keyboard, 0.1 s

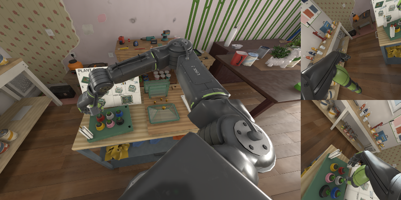R -271 402 296, -2 98 21, -99 1 -11, 40, tips 15 19 124, 24 74 125, 6 74 125, -10 40 66, -21 39 59. L -492 281 -143, 0 100 0, 63 0 -78, 96, tips 15 12 123, 21 -106 124, 4 -106 125, -13 -107 122, -28 -104 102. Base. Head -39 48. Camera 626, 0 74 67, 100 0 0

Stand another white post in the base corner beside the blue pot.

R> d20 r1 w13 e3
